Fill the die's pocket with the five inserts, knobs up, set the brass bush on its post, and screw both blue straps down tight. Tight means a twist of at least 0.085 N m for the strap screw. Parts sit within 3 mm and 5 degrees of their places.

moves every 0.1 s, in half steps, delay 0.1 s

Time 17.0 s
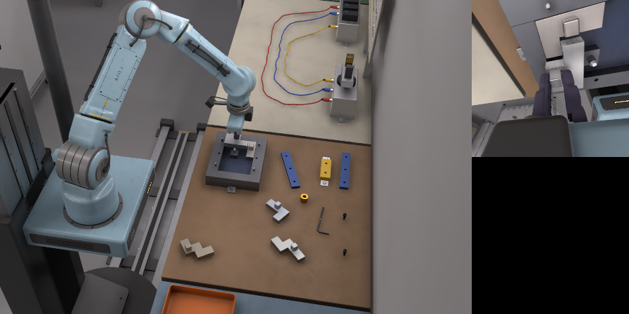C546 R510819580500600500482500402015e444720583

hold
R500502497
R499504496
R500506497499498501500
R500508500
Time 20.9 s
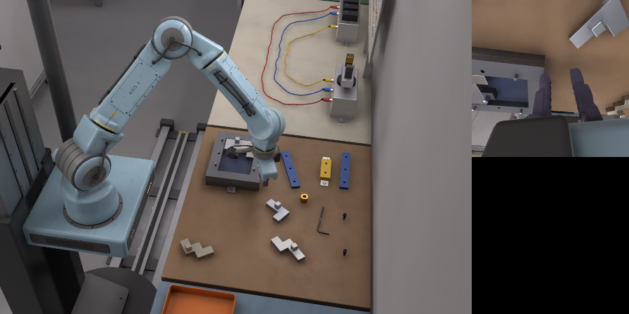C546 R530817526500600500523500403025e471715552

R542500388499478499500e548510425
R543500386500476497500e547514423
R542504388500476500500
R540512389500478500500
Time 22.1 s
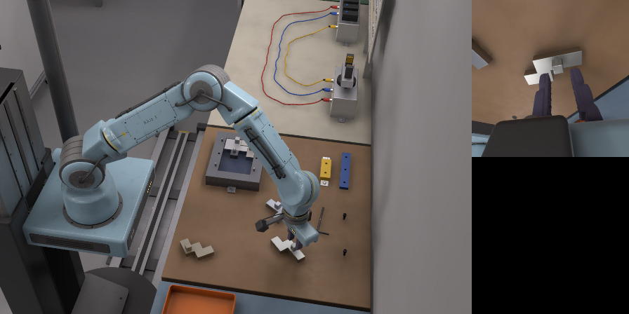C546 R546824482501600500552500415025e490727520

hold
R499508501
R500516503499500501500
R501524501e511518509
R503526500500500500496
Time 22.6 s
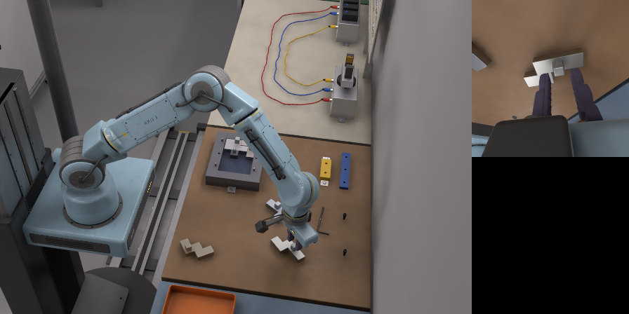C546 R546827482500600500552500415025e492729521

R502520496
R502512493500500500476
hold
hold
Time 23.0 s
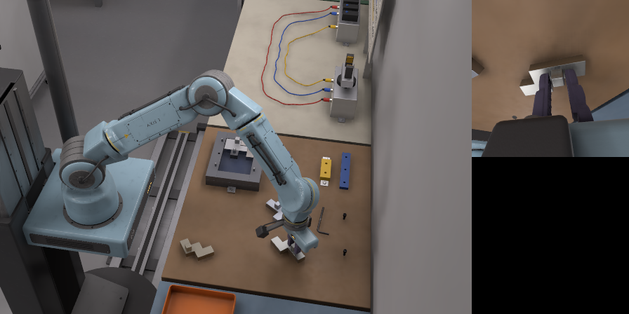C546 R547830482500600500552500415015e493731520

hold
R501500501
R497494508500502500500
R492484521500506500500
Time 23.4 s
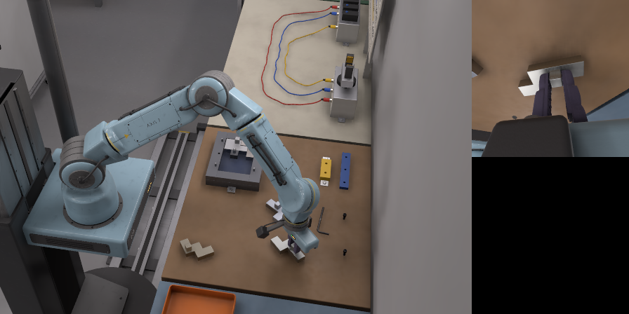C546 R547830482500600500552500415015e493731520

R480458550500514500500
R469434576500522500500
R460422600500528500500
R456428609500532500500e430446587
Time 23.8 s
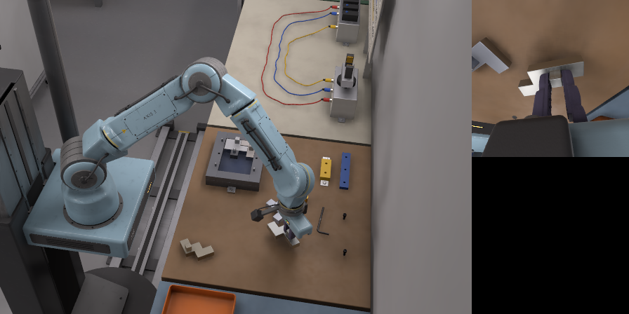C546 R543823492501600500544500410015e487723528

R452448615500532500500e433460587
R453470612501532501500e439474579
R454488611501532501500
R454496614500532503500
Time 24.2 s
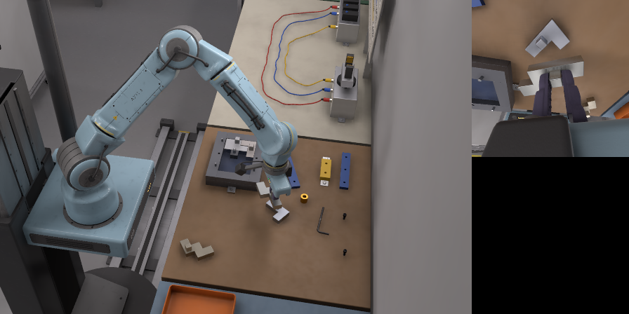C546 R532811518501600500518500402015e469713550

R453498615499532501500
R454500611500532500500
R457510602501530501500e451508568
R464520589501526501500e462518563
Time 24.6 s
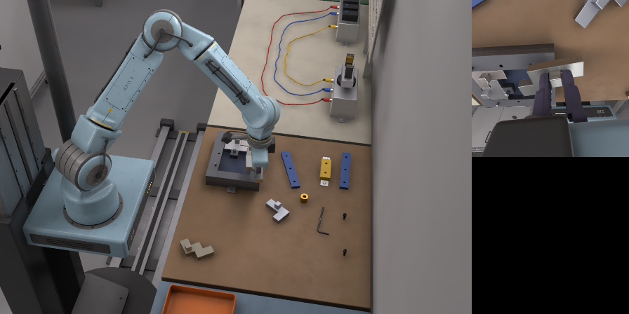C546 R522811543501600499494499400015e457713566

R477528558500516500500
R488528529500508500500
R495522510
R500510503
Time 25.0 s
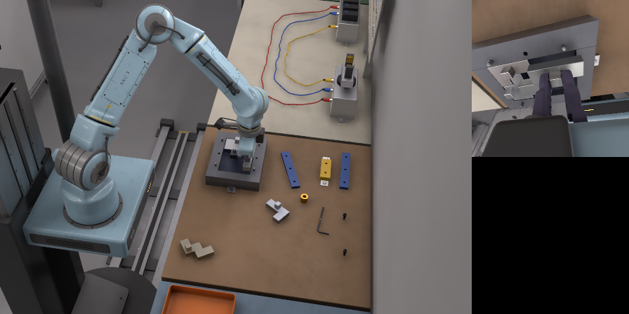C546 R518818554500600499483499401015e455717572

R500502500
hold
hold
hold
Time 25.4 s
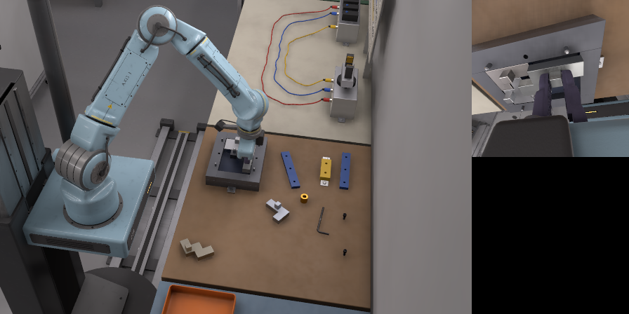C546 R518819554500600499483499401015e456717572

R500500500
R499502501
R499506501501500501500
R499508501
R500508500
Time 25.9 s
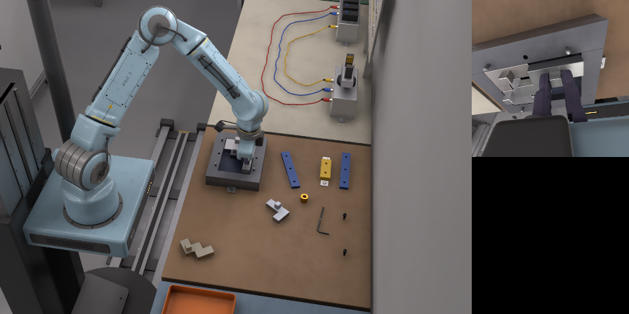C546 R518820554500600500483500401015e456718573

R499508499
R500508500
R500508500
R500508500
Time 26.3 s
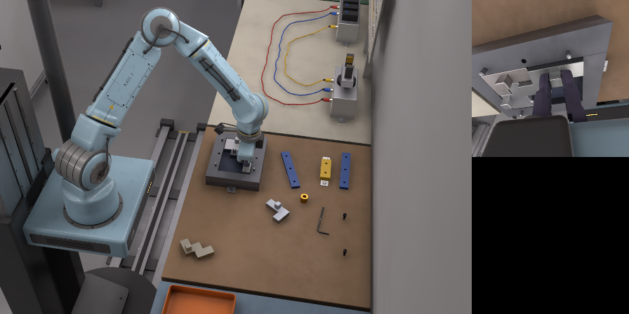C546 R518823554500600500483500401015e458719573

R500508500
R500504500
R500500500
hold
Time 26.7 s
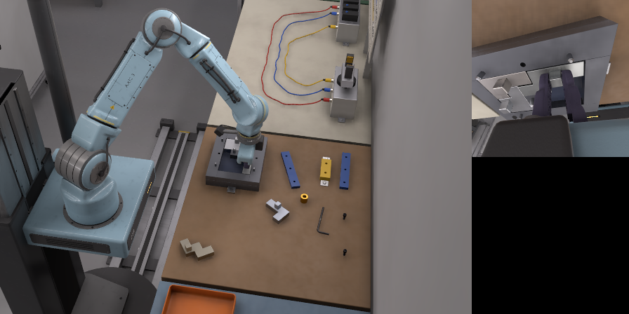C546 R518824554500600500483500401015e458720573

hold
R500500500500500500514
R500500500500500500507
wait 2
R501498501
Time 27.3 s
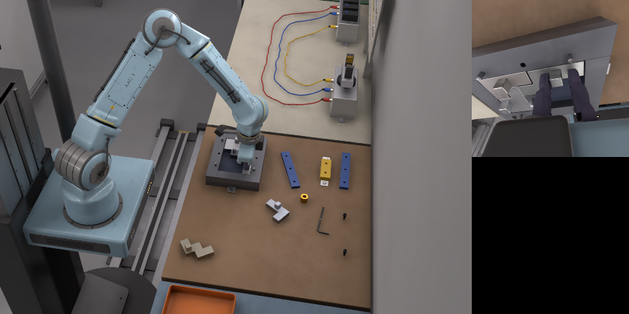C546 R518824554500600500483500401022e458720573

R500494503
R500488503
R500482503
R503476497500498500500
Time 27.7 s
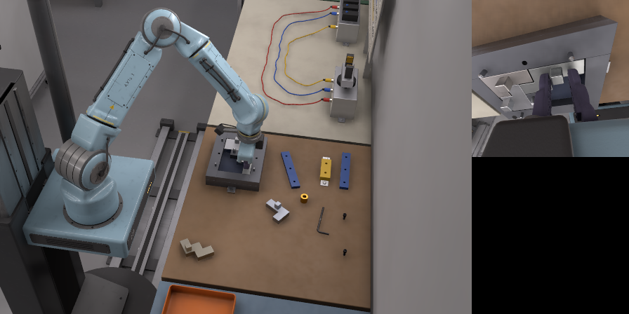C546 R518822555500600500483500401022e457719573

R505474490500492500500
R514478471500478500503
R529490445500458500500e532488455
R541498423500442500500e549492440
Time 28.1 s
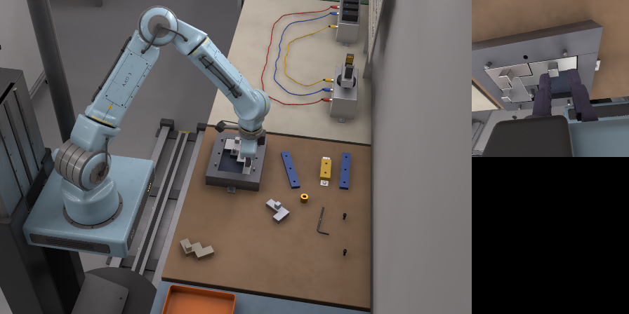C546 R520817550500600500495500400025e460715567

R549502411500432500500e557494425
R549506405501428499500e558498418
R549514405501430499500e558506418
R543524419499438499500
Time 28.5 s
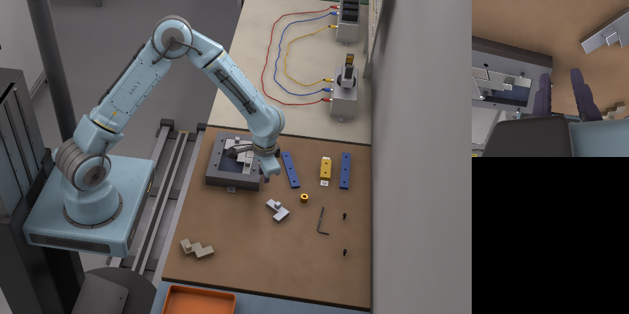C546 R529818533500600500539500408025e469715554

R535530437499452499500
R521526460500470500500
R508518482500486500500
R502508496
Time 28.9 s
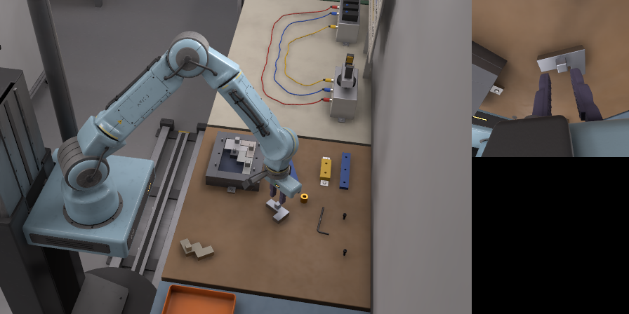C546 R537824519500600500569500428025e479718541

hold
hold
R501508501
R501516501
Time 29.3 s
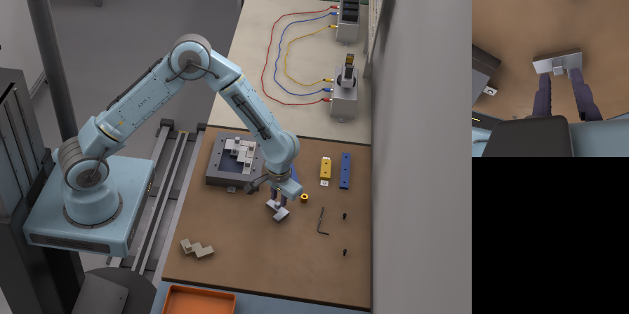C546 R537825518500600500571500429025e480719541

R501524501
R500524500500500500496
R503518497
R504512496500500500477
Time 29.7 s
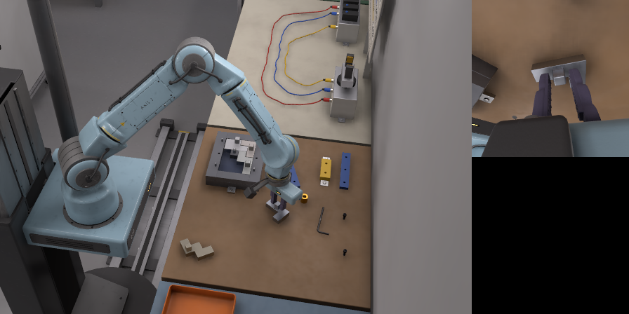C546 R537830518500600500571500429021e482722541

R503506497
hold
hold
hold
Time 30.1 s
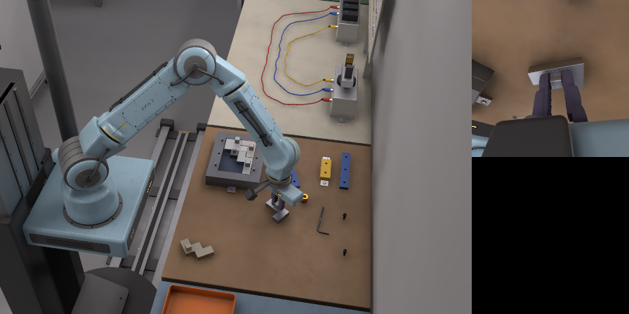C546 R538830518500600500571500429015e483722540

R499496501500504500500
R496486504500514500500
R487460512500532500500
R478438520500548500500
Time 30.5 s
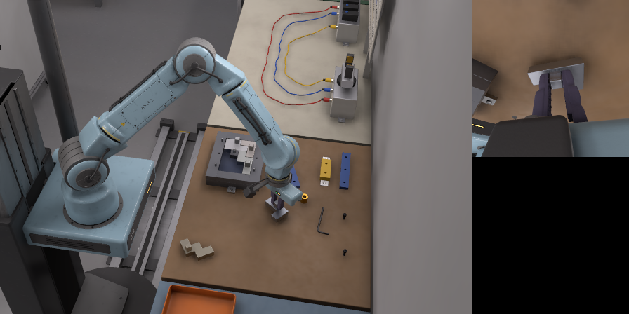C546 R536827519500600500561500421015e480720542

R473424527500560500500e445464544
R472426528500568500500e443470551
R470446529500570500500
R469468531500570500500
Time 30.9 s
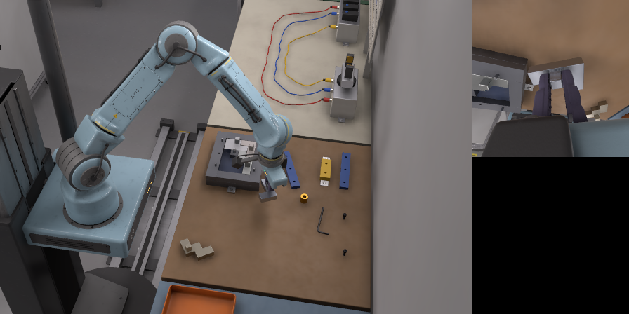C546 R530813525501600500517500401015e469714552

R470486529500570500500
R469494531500572500500
R470500529499572501500e474514555
R470500529500570503500e474520558
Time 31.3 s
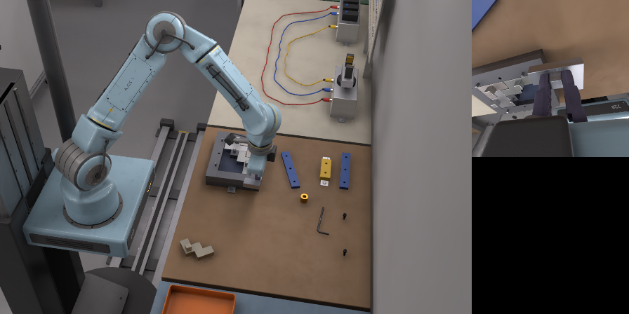C546 R524811532501600500464500407015e462714562

R470498529501570501500
R469498528500570500500
R470500529500570500500
R470500529500570500500
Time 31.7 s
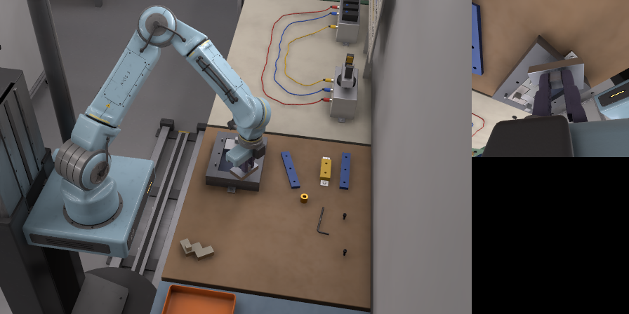C546 R517811538501600500421500438015e456718574

R470500527501570501500e469530555
R470502529501568501500e470536556
R471512531499570501500e471540555
R472520525499566501500e477542550
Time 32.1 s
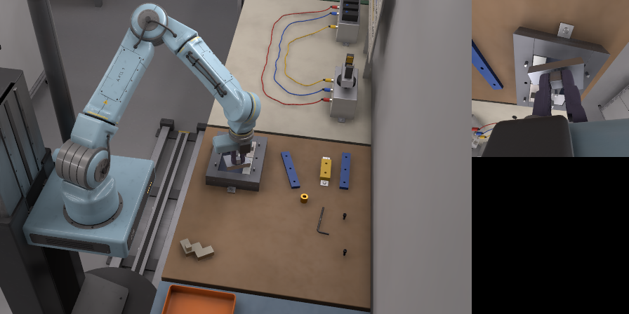C546 R511812544500600500402500480015e450724583

R478528520500552500500
R484528515500536500500
R491522508501520501500
R497510503
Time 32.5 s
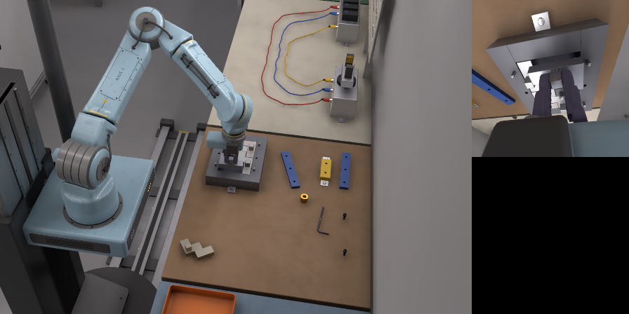C546 R507818548500600500401500516015e447733593

R500504500
R500500500500500500500
R500498500
hold
hold
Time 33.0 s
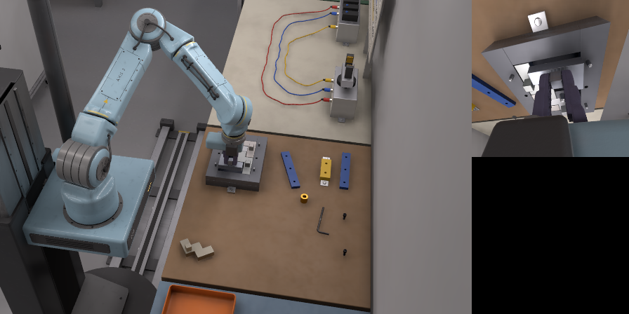C546 R507819548500600500401500517015e447734593

R500502497
R500504497
R499506499
R500508500
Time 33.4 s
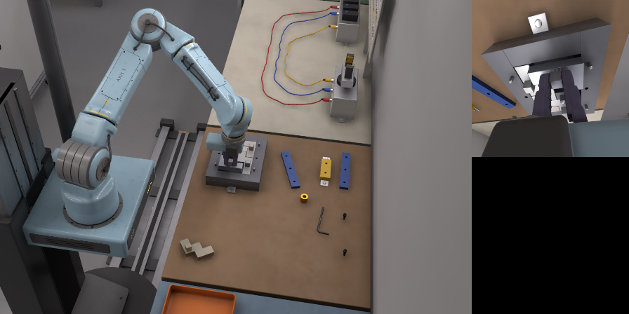C546 R507820548500600500401500517015e448734593

R500508500
R500508500
R499508499
R499510499
